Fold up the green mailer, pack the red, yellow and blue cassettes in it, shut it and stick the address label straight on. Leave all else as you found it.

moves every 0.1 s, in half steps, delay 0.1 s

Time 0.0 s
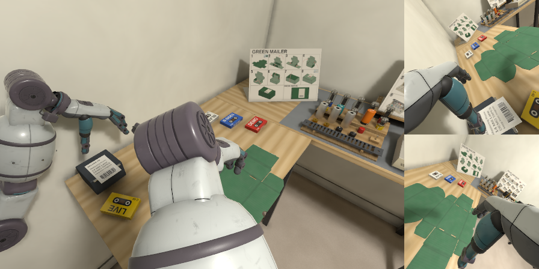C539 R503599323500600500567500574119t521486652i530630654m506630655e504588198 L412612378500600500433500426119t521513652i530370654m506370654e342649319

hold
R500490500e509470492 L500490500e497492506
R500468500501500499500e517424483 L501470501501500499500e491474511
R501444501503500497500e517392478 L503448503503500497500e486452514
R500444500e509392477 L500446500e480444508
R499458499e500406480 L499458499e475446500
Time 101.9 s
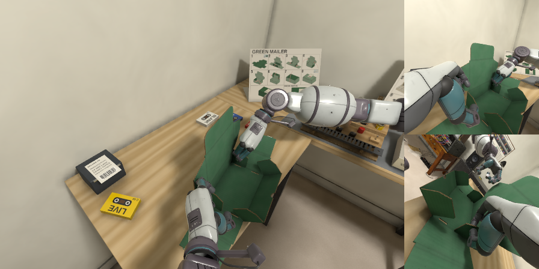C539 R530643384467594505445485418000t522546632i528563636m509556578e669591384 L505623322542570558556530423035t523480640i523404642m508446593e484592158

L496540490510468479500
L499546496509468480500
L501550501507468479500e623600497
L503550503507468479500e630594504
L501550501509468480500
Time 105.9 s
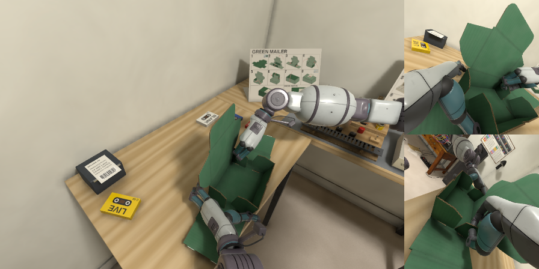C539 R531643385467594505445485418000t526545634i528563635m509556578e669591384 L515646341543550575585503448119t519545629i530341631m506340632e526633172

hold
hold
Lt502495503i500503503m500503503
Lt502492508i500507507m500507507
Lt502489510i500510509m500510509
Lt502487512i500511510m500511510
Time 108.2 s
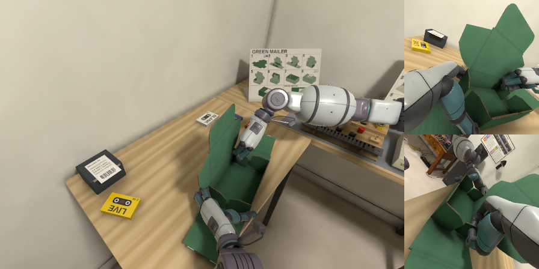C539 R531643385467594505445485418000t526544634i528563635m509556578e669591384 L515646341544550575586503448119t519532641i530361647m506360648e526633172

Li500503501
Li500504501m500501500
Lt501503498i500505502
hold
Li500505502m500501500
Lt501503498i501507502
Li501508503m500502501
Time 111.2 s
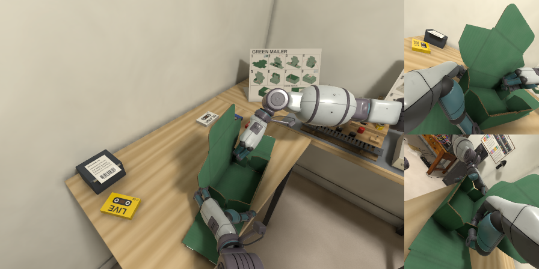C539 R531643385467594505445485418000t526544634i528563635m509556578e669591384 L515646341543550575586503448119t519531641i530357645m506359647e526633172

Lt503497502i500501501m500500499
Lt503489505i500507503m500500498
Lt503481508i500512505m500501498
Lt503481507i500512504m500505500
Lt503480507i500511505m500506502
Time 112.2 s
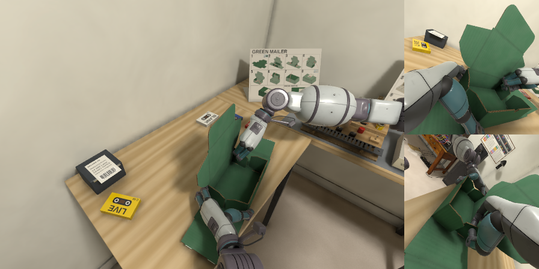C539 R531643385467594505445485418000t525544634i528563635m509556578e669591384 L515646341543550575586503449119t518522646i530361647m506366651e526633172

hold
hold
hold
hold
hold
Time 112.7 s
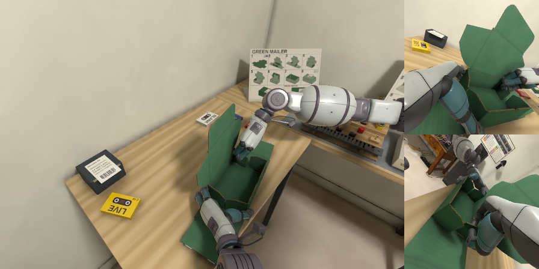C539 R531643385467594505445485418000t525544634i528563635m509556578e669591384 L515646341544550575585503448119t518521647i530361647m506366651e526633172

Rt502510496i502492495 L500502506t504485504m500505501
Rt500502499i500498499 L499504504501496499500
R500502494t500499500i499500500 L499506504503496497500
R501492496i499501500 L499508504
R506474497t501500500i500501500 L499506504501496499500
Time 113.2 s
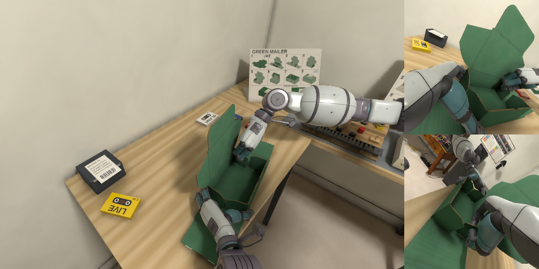C539 R531643384468594505445485418000t525543634i528563635m509556578e669591384 L515646341544549576586503448119t519521647i530361647m506366651e526633172

R506456497500498500500t501500499i500502500 L499504501501496499500
R510446499499492499500t501497499i499504500 L499502499501498499500t499487503i500513505
R513446502496488496500t500493499i499510500m500499505 L499502499
R517450503492490494500t499490502i498514500m500499507e494474517 L491502503500506500500
R516454502489494494500t499490502i498514500m500501509 L482502507500512500500
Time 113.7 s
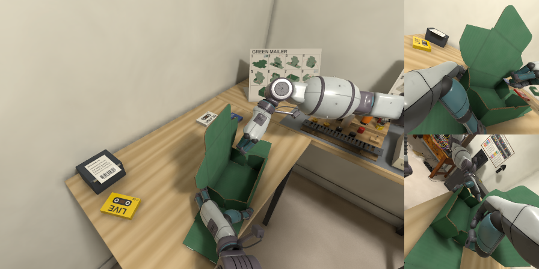C539 R533632384468595502449485415002t526539633i527568635m509555579e670587386 L515647341544547577586503449119t522520647i530360646m506365651e528634172

R514464500486504494500t499492500i498511500m500500508 L474500508500514500500t497488503i500514505m500506501
R513478496482512493500t499496499m500500507 L473502507500516500500
R516486496480516494500t500499499m500499505 L473500507500516500500
R514484497482516496500t500501499i500501500 L472500505500516500500
R514486497483516494500t500502500 L474500508500518500500
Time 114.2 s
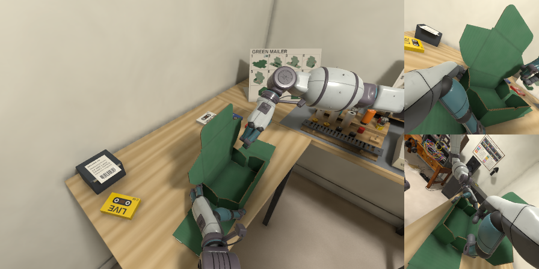C539 R537623383473596491444477421020t524529634i525584635m509555591e672583388 L509647343552547571579503439119t520521647i530360646m506365651e509624174

R511488497484516496500t500503500 L473500507500516500500
R509492497487512498500 L473500507499516499500
R509494497490508499500m500500501 L476502504499514499500
L480500503
R501500499499502499500
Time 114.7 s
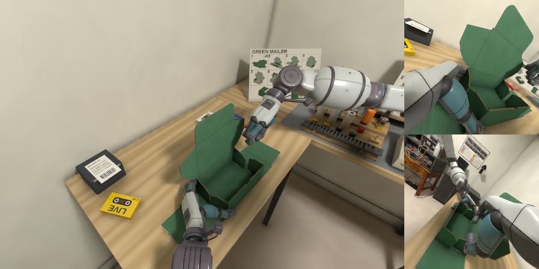C539 R540620382474595482434469431017t524532634i525584635m509554592e677582387 L503647345562546563570503429119t520521647i531360646m506365651e486605179

Lt498489503i499514505m500507502
hold
hold
hold
hold
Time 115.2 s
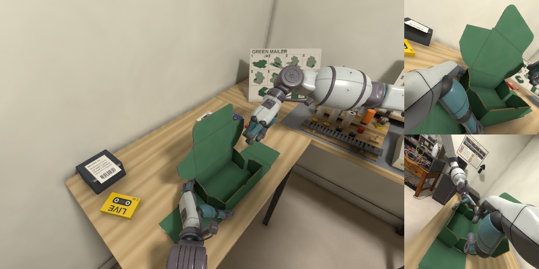C539 R540620382475595482433469432016t524533634i525584635m509554593e677582387 L502647344562547563570503428119t519521647i530361647m506366651e484603180

R500500497
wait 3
Rt500499501i500502502
Rt500493509i499511512m499501514
Rt501479518i500528519m498513538
Rt500463518i502536516m497548557 Lt498489502i499514505
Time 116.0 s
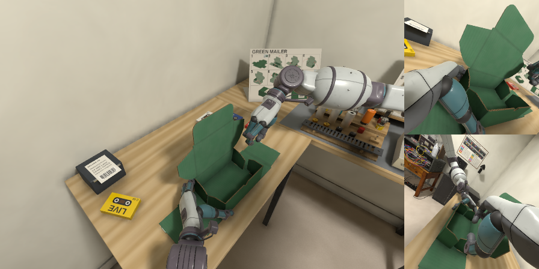C539 R540620381475595482433469432019t524531636i525587639m509554596e677582387 L502647344562547563570503428119t519521647i530361647m506366651e484603180

Rt498463510i505531506m498572546
Rt498474501i505515500m499563523
Rt497489498i503507498
Rt498495499m500511499
Rm500503499
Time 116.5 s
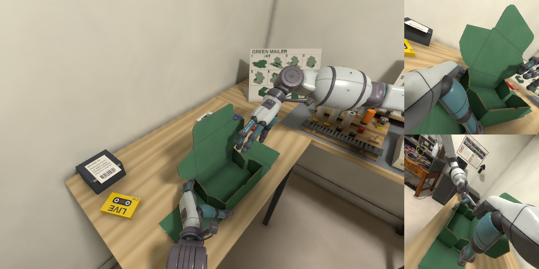C539 R540620381475595482433469432119t523488652i530627654m506627655e677582387 L502647344562547563570503428119t519520647i530361647m506365651e484603180

hold
R513500513499500501500t500504501i500493501m500497500 Lt498495502i500508503m500504501
R537500534496500501500t500507502i500489501m500493500 Lt501500500i500500501m500500501
R559498557494498503500t500510502i500488501m500490500 Lt500500499i500499500m500499500
R574498570493498501500t500511501i500489500m500489500e545472498 Lt500500499i500499499m500499499
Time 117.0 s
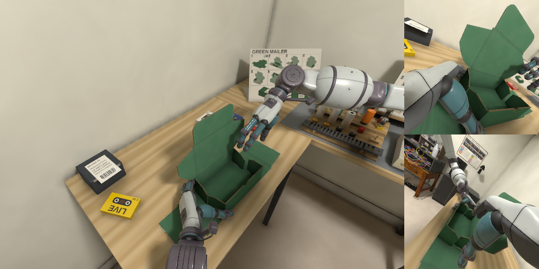C539 R543620384474595481434468432116t522489652i530623655m506627655e680581387 L502647344562547563570503428119t519522647i531360646m506365651e484603180

R581498577493498501500t500510500i500490500m500489500e545468498 Lm500499498
R583498581493498501500i500489500m500489500e540470497 Lt498500499i500501499m500499498
R581504580491498503500t500504498i500489500m500489500 Lt497500500m500499499
R580516578489498503500t500505499i500489500m500489500 L500500500t499500500
R566540570487498507500t500508500i500489500m500489500 Lt501500500i499501500
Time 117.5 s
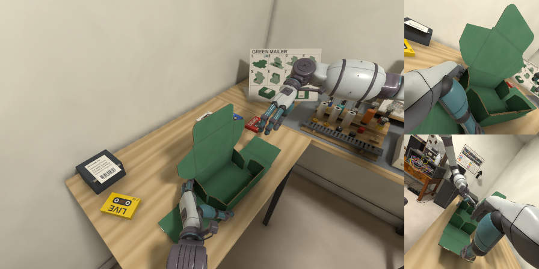C539 R564619404472592474436461434085t522502653i530606655m506610654e691575385 L502647344562547563570503428119t518524645i531357644m506362649e484603180

R545570551486498511500t500510500i500495500m500489500
R524580533486500511500t500511500i500495500m500495500e477544489 Lt502499501i499502501
R511566520489500508500t500512500m500495500e477534491
R504538510t500502500i500496500m500499500
R501518501499500501500t500508500i500492499m500495499 Lt501498501
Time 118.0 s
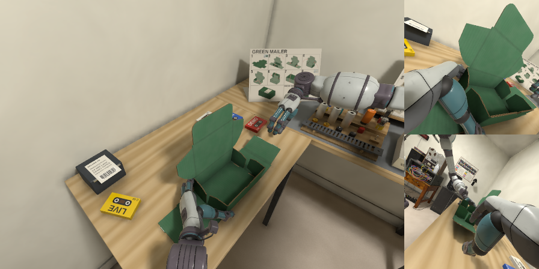C539 R575633416463585463441448439059t522516653i529595655m506597655e688582383 L502647345562547563570503428119t519525645i530357644m506362649e484603180

R500504500t500501500i501500500m500499500 Lt501497501i500503502m500501500
Rt499500500i500502500
Rt500501500
Ri500502500 Lt500497501i501503502
Rt500502500 Lt499496501i501504502
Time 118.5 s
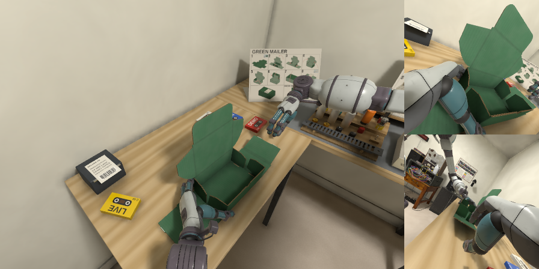C539 R575636416463585462441447439054t521520653i530594654m506594654e687583382 L502647344562547563570503428119t520525645i530356644m506362649e484603180

R500504500t500502500i500498500m500498500
R500516503503500497500t500505500i500494500m500494500 Lm500501501
R497530503506500494500t500508500i500491500m500491500
R493536499507500493500t500510500i500495500m500495500
R492534491507500493500t500504500i500495500m500495500 Li499504501m500502500
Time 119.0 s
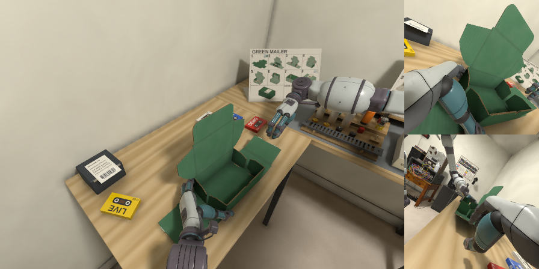C539 R575640416465587464440450438041t522527653i530587655m506588654e687584382 L502647344562547563570503428119t519523645i531357644m506362650e484603180

R490528487506500494500t500503500i500497500m500496500
R487520487t500499500i500499500m500499500
R486512486t500506499i500496499m500498499 Lt500499501m500501500
R485502484499500501500t500501500i500499500m500499500
R483492483494500506500t500502500
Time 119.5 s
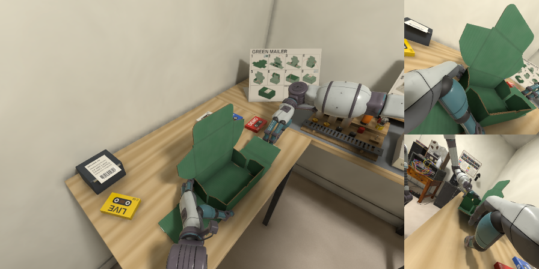C539 R572646413468589467438454437030t522532653i530583654m506582653e685587382 L502647344562547563570503428119t519523645i530358644m506363649e484603180

R483484480490500510500t500506499i500496500m500500501
R485482481490498510500t499500500i500500501m500504501 Lt501498500
R485478481490498510500t500499500i500501500e497504500
R480468480491500508500m500506502
R476456473493500507500m500506502
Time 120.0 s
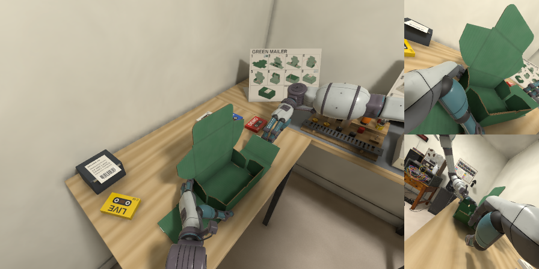C539 R567640409461583460442444441028t521534653i530582655m506581653e684589381 L502647344563547563570503428119t519523645i530358644m506363649e483602180

R468446464
R459444456m500504501 Lt501499500
R454446450 Li501502501
R451452447e493494507
R448462444e489498506 Lt501500501i501501502
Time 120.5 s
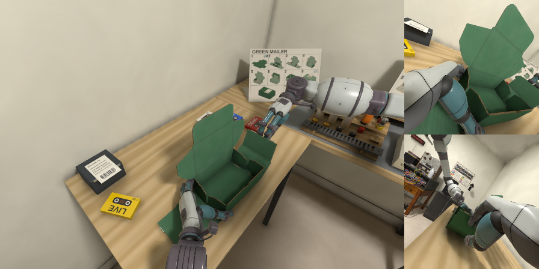C539 R558626399459581458444442442031t522533653i530583654m506586655e685587381 L502647344562547563570503428119t519523645i530358644m506363649e483603180

R445468442m500499500e483504503 Li500501502
R444478440e477512500
R447486443m500499500e476514501
R459496456500500500500m500499500 Lm500500501
R472504471501500499500 Li499504501m500500501
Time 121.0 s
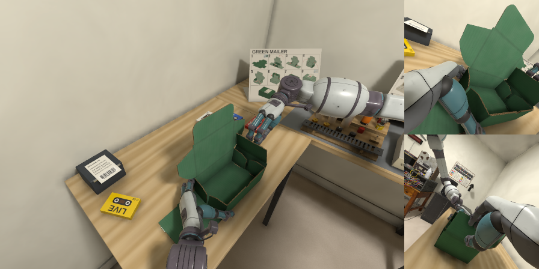C539 R544620384460581458443442442031t522533653i530583654m506584655e681588382 L502648344563547563570503428119t519524645i531356645m506363649e484603180

R482514481 Lm501500500
R486526486 Lm500500499
R496532496497500503500
R501534504494500506500 Lt501498501i500503501
R503534509493500507500
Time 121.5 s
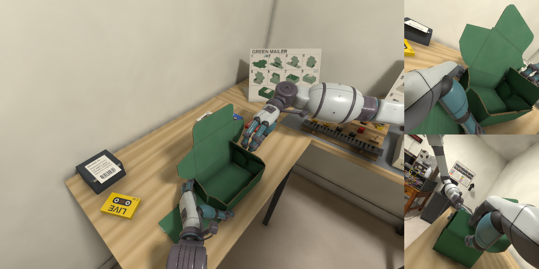C539 R540625381459581457444441442030t522533653i530583654m506584655e677592381 L502647344563547563570503428119t519524645i530357645m506362649e483603180

R500534506494500506500 Lt501497500
R494530500i500500501
R486526494
R483524494503502497500e489502503
R484524493507502493500m500499500 Lt501499501
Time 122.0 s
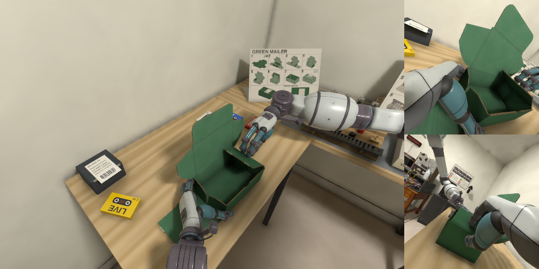C539 R539632381457578454446437444031t522533653i530584655m506584654e675598378 L502647344562547563570503428119t519523645i530357644m506362649e484603180

R486522494516500485500
R487518496521500482500i500500499 Lm500501501
R492514497514500486500
hold
Rm499498500 Li501504502
